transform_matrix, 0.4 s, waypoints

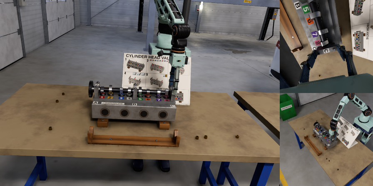R 559 -38 981, 0 0 -100, -100 2 0, 79. Base. Camera 1587 -289 1387, -92 8 -39, 5 100 7
matrix: -0.019 -1.000 0.004 0.559 -1.000 0.020 0.000 -0.038 -0.001 -0.004 -1.000 0.981; gripper: 0.079
base: 0.000 0.000 0.000

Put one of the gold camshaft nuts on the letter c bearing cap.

matrix: -0.020 -1.000 0.005 0.559 -1.000 0.020 0.001 -0.038 -0.001 -0.005 -1.000 0.981; gripper: 0.091
